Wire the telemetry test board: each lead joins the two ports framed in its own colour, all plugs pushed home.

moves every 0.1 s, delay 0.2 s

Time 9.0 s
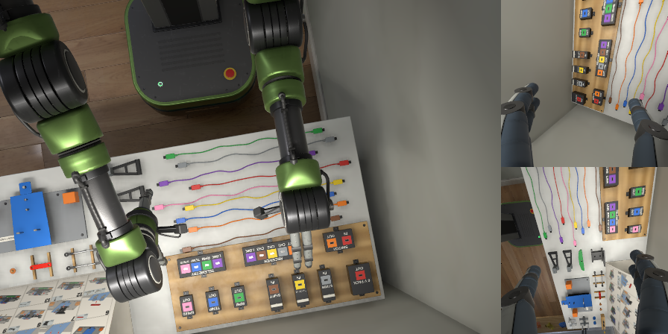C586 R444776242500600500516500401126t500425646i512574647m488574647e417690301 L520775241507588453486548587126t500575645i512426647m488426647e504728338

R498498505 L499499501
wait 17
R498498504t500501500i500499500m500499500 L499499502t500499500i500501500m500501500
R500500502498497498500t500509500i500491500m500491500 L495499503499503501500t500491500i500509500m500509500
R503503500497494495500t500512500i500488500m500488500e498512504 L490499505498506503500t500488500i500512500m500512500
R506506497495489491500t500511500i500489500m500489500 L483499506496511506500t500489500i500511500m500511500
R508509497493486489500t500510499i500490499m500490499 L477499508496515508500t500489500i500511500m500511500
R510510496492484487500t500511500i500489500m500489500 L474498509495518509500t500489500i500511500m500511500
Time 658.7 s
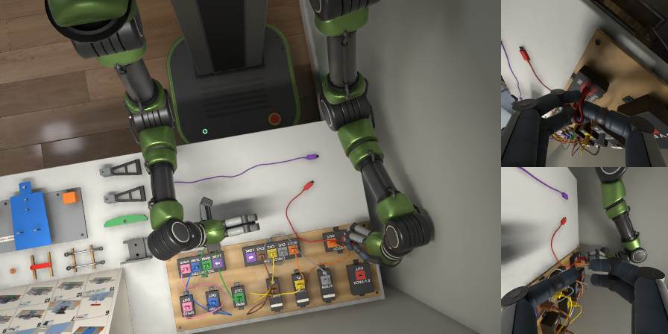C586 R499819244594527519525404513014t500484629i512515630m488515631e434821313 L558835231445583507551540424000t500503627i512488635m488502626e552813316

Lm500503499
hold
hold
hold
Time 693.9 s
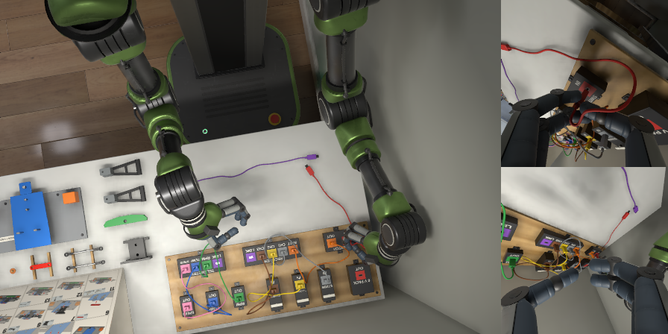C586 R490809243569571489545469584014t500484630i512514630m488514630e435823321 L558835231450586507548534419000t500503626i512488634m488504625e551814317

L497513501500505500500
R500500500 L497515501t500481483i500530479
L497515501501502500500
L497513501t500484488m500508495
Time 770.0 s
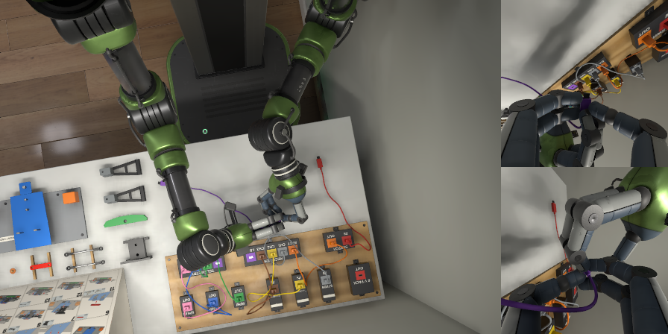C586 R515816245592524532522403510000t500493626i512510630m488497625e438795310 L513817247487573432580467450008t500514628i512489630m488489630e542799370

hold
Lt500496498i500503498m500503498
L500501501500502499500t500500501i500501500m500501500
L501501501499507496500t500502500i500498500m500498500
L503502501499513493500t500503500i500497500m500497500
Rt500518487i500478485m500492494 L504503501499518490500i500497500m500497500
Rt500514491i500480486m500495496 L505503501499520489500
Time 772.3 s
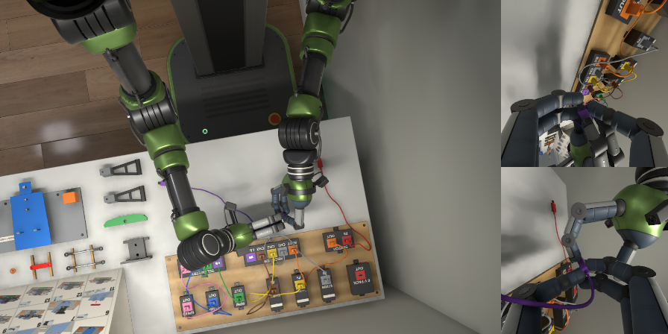C586 R515815246592524532522403510000t500493628i512509632m488499627e438795310 L516819247476576440539450422005t500511628i512491630m488488630e541798378

Rt500513492i500479483m500493495 Lt500492496i500504499m500508496
Rt500515490i500477481m500491493 Lt500493496i500503499
Rt500512493i500479483m500493495
Rt500508496i500482485m500496497 Li500503499
Rt500504498i500490493m500498498 Lt500494497i500502499m500508497
Rt500501500i500499500m500501500 Lm500507497
Rt500498500i500501500m500502500
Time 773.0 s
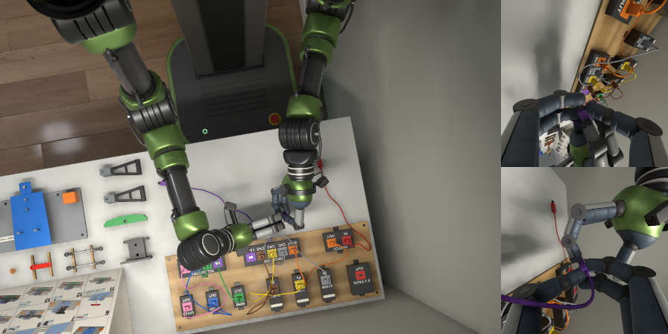C586 R515815246592524532522403510000t500493628i512510632m488498627e438795310 L516819247476576440539450422003t500510628i512493629m488488630e541798378

Rt500497500i500503500m500503500 Lt500495498i500501500
Rt500496500i500504500m500503500
Rt500493500i500507499m500511501
Rt500494501i500505499m500512502 Lt500496498
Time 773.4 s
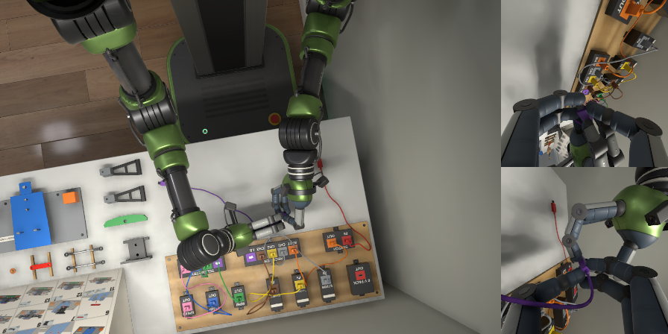C586 R515815246592524532522403510000t500492628i512511632m488500627e438795310 L516819247476576440539450422003t500510628i512493629m488488630e541798378

Ri500501499m500511503 Lm500506497
hold
Ri500498499 Lt500497498i500500499
Li500500499
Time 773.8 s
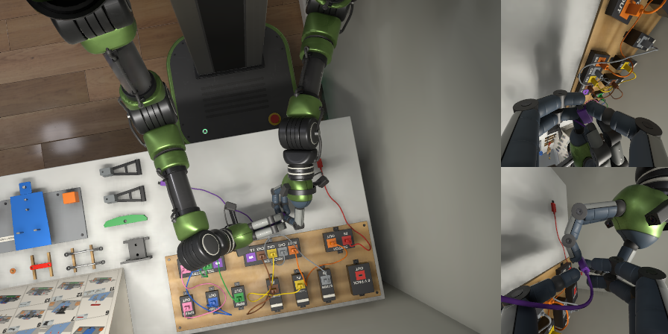C586 R515815246592524532522403510011t500485629i512517631m488511629e438795310 L516819247476576440539450422003t500510628i512492630m488488630e541798378

Rm500501500 Li500499500
Lt500496498i500501500
Lt500495498
Lt500495497m500507496
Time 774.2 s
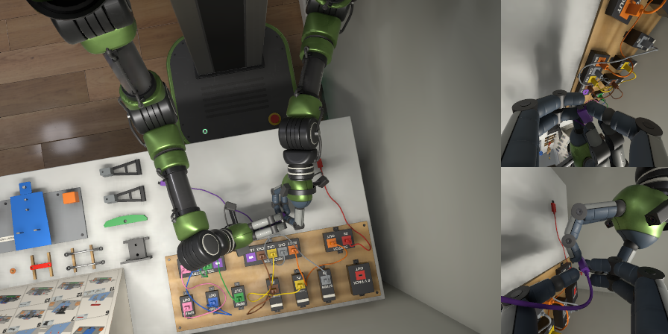C586 R515815246592524532522403510012t500485629i512515631m488514630e438795310 L516819247476576440539450422004t500511628i512492629m488488630e541798378

Li500502499
hold
Lt500496498i500502500
R499499501501501500500 Li500501500m500507497
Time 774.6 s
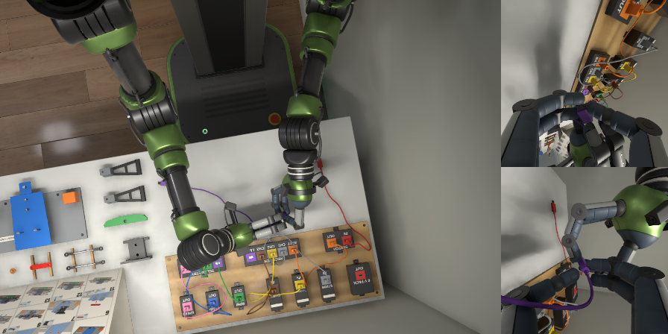C586 R515815246592524532522403510012t500485629i512515631m488514630e438795310 L516819247476576440539450422003t500510628i512492630m488488630e541798378

R499500502503504498500
R498501503506508495500
R498501503508510493500
R498501503509511492500
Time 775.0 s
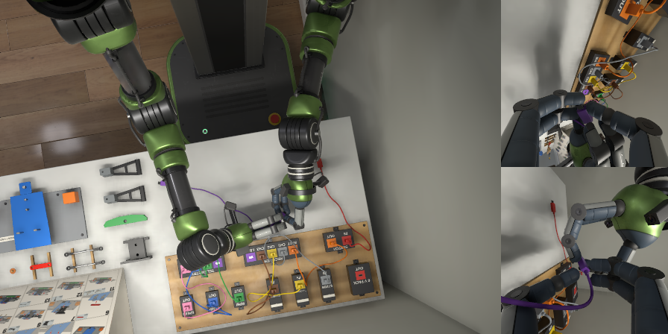C586 R515815246592524531522403509012t500485629i512515631m488514630e438795311 L516819247476576440539450422003t500510628i512492630m488488630e541798378

R499500502506508494500 Lt500497499
R499500502
Lm500506497
Rt500504500i500496500m500496500 Li500499500
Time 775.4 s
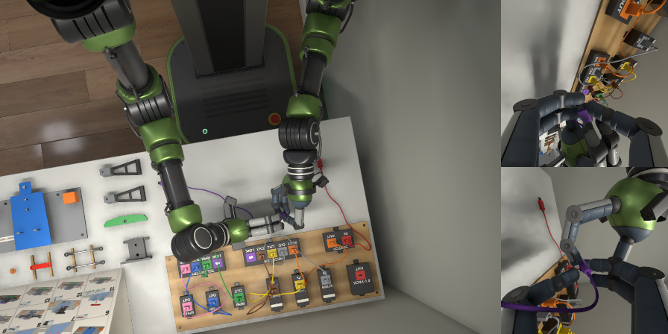C586 R514816246597514521515401498012t500485629i512515631m488514630e436797315 L516819247476576440539450422003t500510628i512492630m488488630e541798378

Ri500495500m500495500
Rt500504500i500495500
Rt500505500i500495500m500495500
Ri500495500m500495500 Li500501500
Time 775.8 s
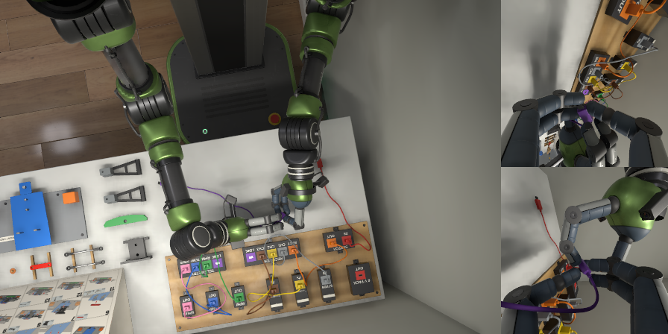C586 R514816246597513520514401497008t500487629i512513631m488512630e435797316 L516819247476576440539450422004t500511629i512491630m488488630e541798378

Rt500505500i500499500m500495500
Rt500499500i500500499m500495500
Rt500506497i500495497m500496498
Rt500515489i500486492m500489493
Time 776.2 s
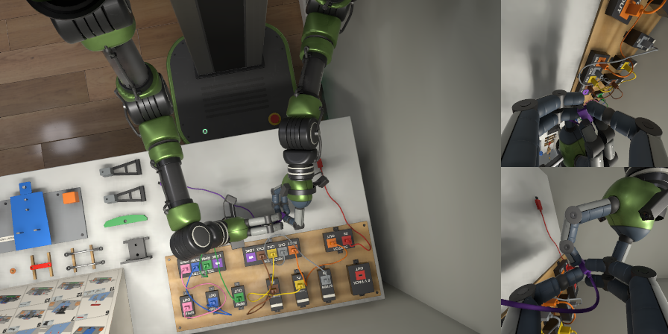C586 R514816246597513520514401497000t500491630i512509631m488507631e435797316 L516819247476576440539450422004t500511629i512491630m488488630e541798378

Rt500520484i500482490m500486490
hold
Rt500516487i500483490m500492495
Rt500512492i500485491m500496498
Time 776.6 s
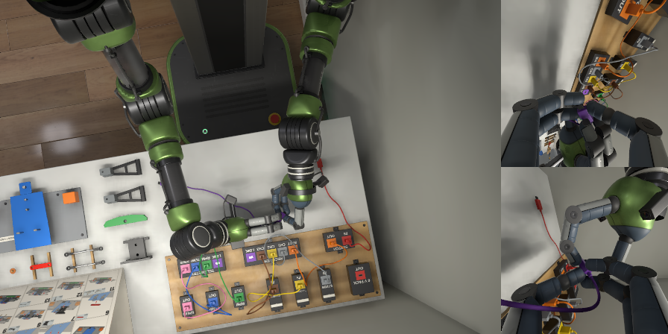C586 R514816246597513520514401497000t500493628i512510631m488500628e435797316 L516819247476576440539450422004t500511629i512492630m488488630e541798378

Rt500510494i500486492m500498499 Lt500496498m500506497
Lt500495497i500502499
Rt500511493m500497498
Li500501499
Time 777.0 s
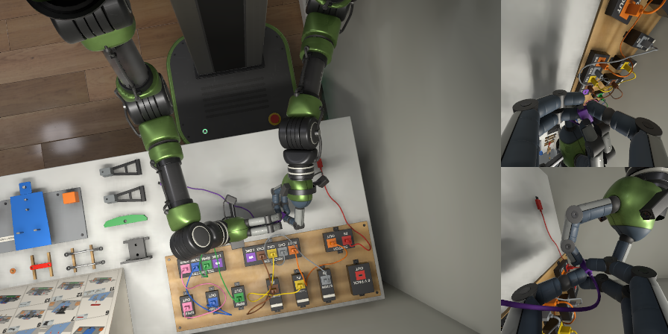C586 R514816246597513520514401497000t500494627i512510632m488499627e435797316 L516819247476576440539450422004t500511629i512492630m488488630e541798378

Lt500498499m500503499
Lt500500501i500499500m500501500
Lt500502500i500498500m500499500
Lt500503500i500496500m500497500
Rt500512492i500485491m500495497 Lt500504499i500495500m500496500
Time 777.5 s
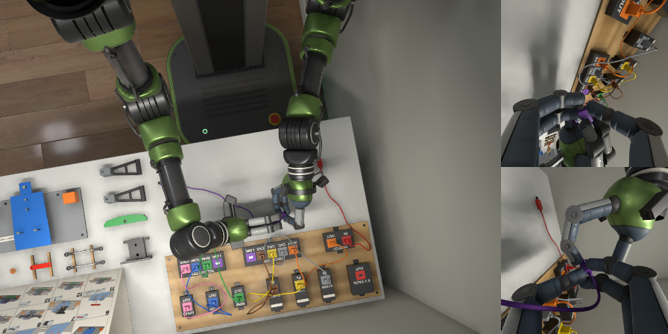C586 R514816246597513520514401497000t500494627i512510632m488500627e435797316 L516819247476576440539450422004t500511629i512492630m488488630e541798378

Rt500511493i500486492m500496498 Lt500507500i500491501m500493500
Lm500495500
Lm500498500
hold
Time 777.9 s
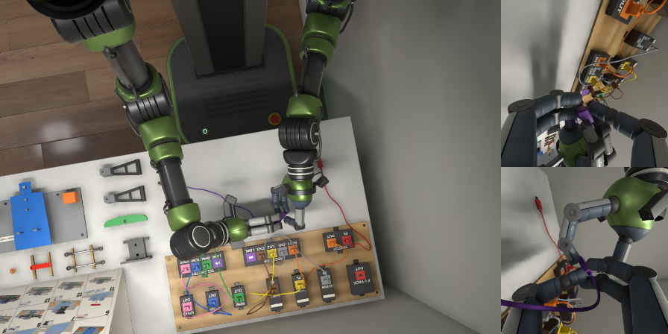C586 R514816246597513520514401497000t500494628i512511632m488500627e435797316 L516819247476576440539450422013t500516629i512487630m488484630e541798378

hold
L501498503500499500500
L503496506501497501500
R499500500499499500500 L506493513503493503500
R498500498498498501500 L511488521505488506500
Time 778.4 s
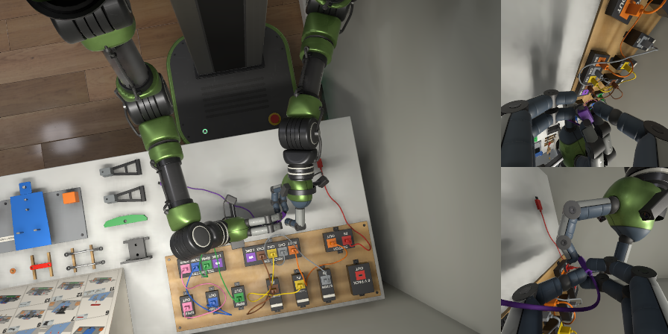C586 R514816246597513520514401497000t500494628i512511632m488500628e435797316 L516819247476576440539450422021t500520629i512482631m488482630e541798378

R496500494494496503500 L512486522508486509500t500498499i500502499m500501500
R493500490489493505500 L510487517511486511500t500491496i500507497m500506498
R491501486485490507500 L505490508513489514500t500498499i500502499m500501500
R489501484483488508500 L501493500515492515500t500491495i500508497m500507497
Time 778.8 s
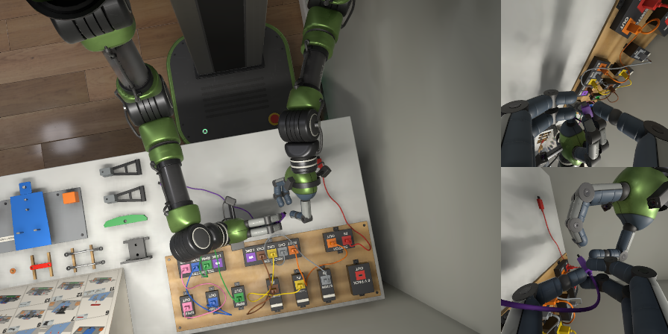C586 R514816245597514522515401499000t500494628i512511632m488500628e436796315 L519816253478578441550457425021t500519629i512482631m488482630e542797381

R489501483482488509500 L498495495516494516500t500502502i500499501m500499501
R489500483481488509500 L497496493517495517500t500496499i500503499m500504499
R489500484481487509500 L497497493517495517500t500504504i500497502m500498502
R489500484482487509500 L498496493517496517500
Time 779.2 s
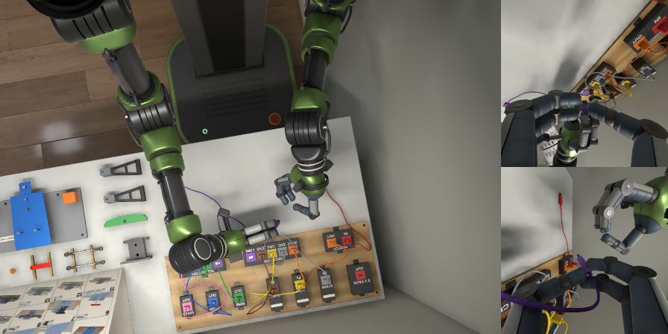C586 R511817240592527530521404520000t500494628i512511632m488500628e437795309 L520814254471582451564479426008t500512626i512488628m488487629e540798375

R489501484482487508500 L497496493516496517500
R490501484482488508500 L497496493516495517500
R490501484481488508500 L497497493516495517500
R490500484481488509500 L498497493517495517500
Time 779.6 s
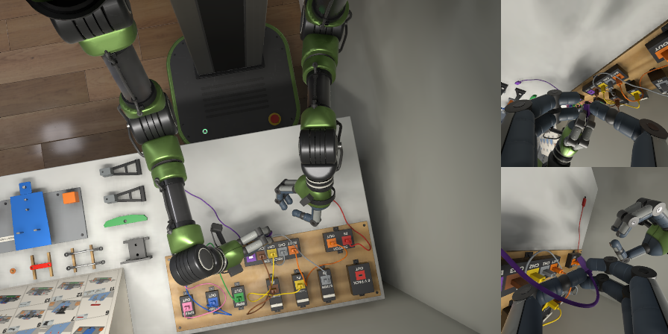C586 R507818234583543536526414543000t500494628i512511632m488500628e439792304 L519813252456583465570507428013t500516629i512485630m488485630e537800363

R489500484481488509500 L498497493517495517500
R489500484482488509500 L498497493517495517500
R489501484482488508500 L497498493516495517500
R489501485482488508500 L497498493516495517500
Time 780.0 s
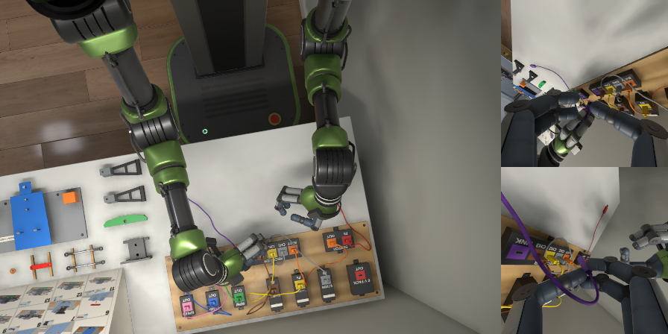C586 R503818229573558536526428565000t500494628i512511632m488500628e440791301 L517812249441578477569534437014t500516630i512485630m488485630e537799351

R490503486482488508500 L497498493516495517500
R491506487484489508500 L498497493516496517500
R493513490488492506500 L498498494516496517500
R496521495493495503500 L498498494516495517500
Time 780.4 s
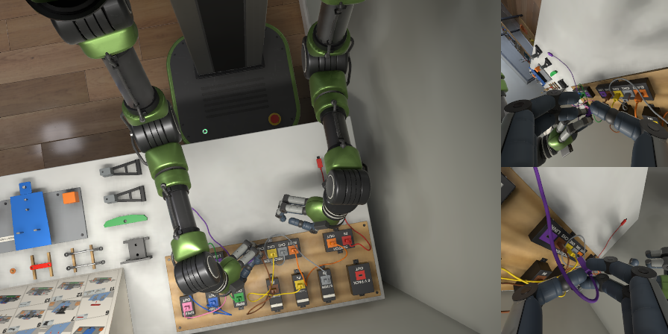C586 R499819223562572532521446581000t500494628i512511632m488500628e441790299 L516811247427567487563559450014t500516630i512485630m488485630e538798341

R498527499 L497498494517495517500
R499530501 L497498493517495517500
R499525501499500500500 L497498493517495517500
R500517501 L497498494516495517500
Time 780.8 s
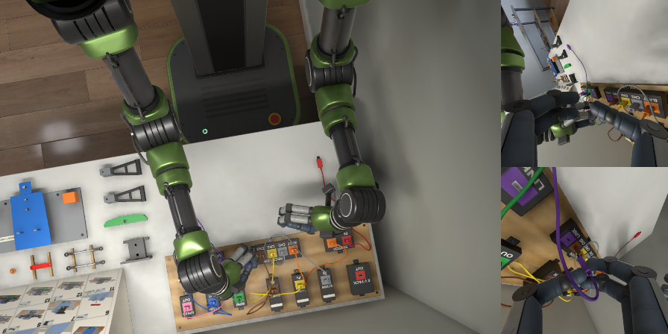C586 R497826220556578528517456588000t500494628i512511632m488500628e441791300 L515810244415553494551579466014t500516630i512485630m488485630e541796334

R500508501 L497498495515495516500
R500503501 L497498495514496515500
L498499496511497511500
L499499498506498507500
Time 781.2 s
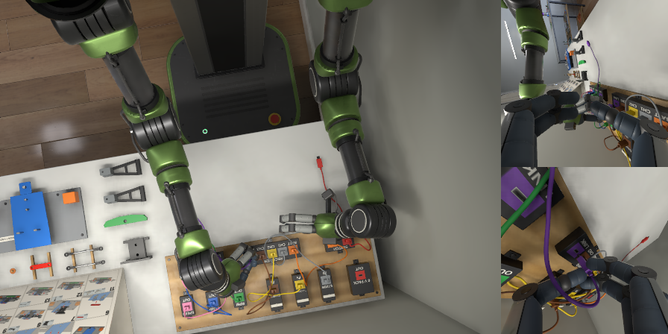C586 R497833220556578528517456588000t500494628i512511632m488500628e441791301 L514809242406535498535592485014t500516630i512485630m488485630e543795328

L499499500
hold
hold
hold
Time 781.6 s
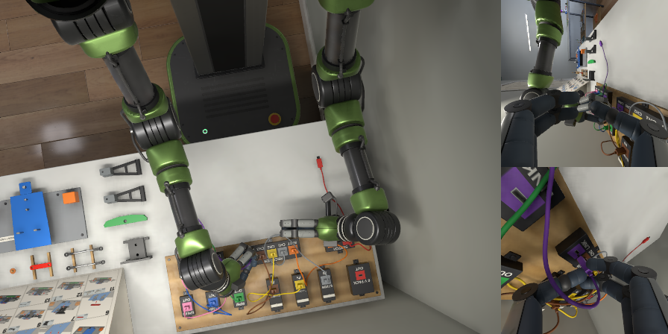C586 R497833220556578528517457588000t500494628i512511632m488500628e441791301 L513809241403525498525597495014t500516630i512485630m488485630e544794326

hold
R498501501499500501500
R497503502499499502500
R498504502
R500504502
R502505501
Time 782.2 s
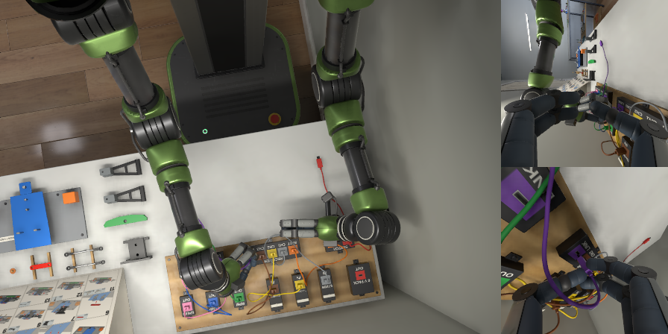C586 R497834220555579528517457589000t500494628i512511632m488500628e441791302 L513809241403525498525597495014t500516630i512485630m488485630e544794326

R503505501
hold
Rt500512492i500484491m500495497
Rt500514489i500482489m500493495
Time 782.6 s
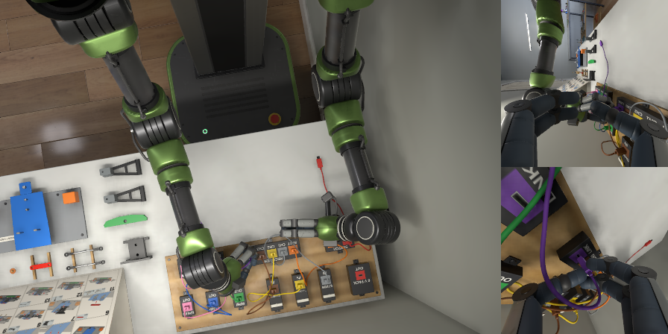C586 R497835220554579528517458589000t500494628i512511632m488500628e441791302 L513809241403525498525597495014t500516630i512485630m488485630e544794326

Rt500516487i500480487m500491494
Rt500518484i500478485m500490492
Rt500520482i500476483m500489491
R500502501t500522479i500474482m500487490
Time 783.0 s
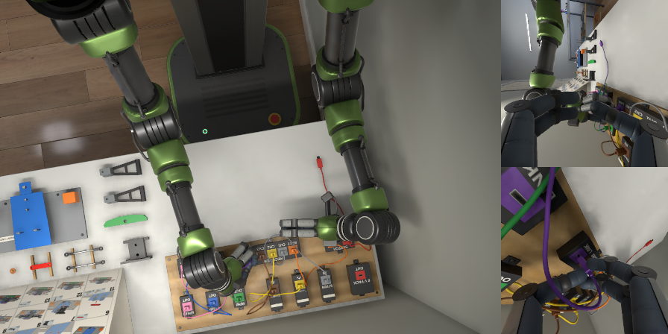C586 R497836220554579528517458589000t500495627i512511632m488499627e441791302 L513809241403525498525597495014t500516630i512485630m488485630e544794326

R500504501500499500500t500522480m500488491
R500507501500497500500i500474482
R500511502500495500500
R500514502500495500500
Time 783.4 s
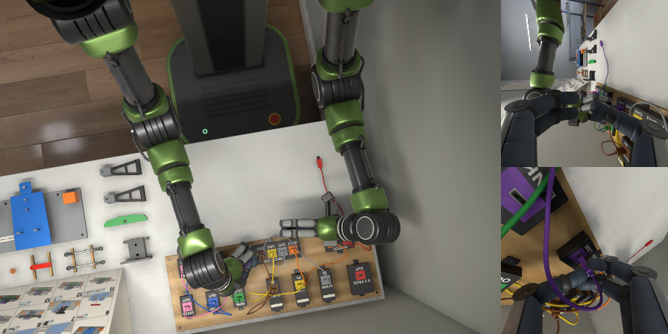C586 R498836220554579528517458589000t500495626i512511632m488497626e441791302 L513809241403525498525597495014t500516630i512485630m488485630e544794326

R500514502
R500513503t500519483
hold
hold
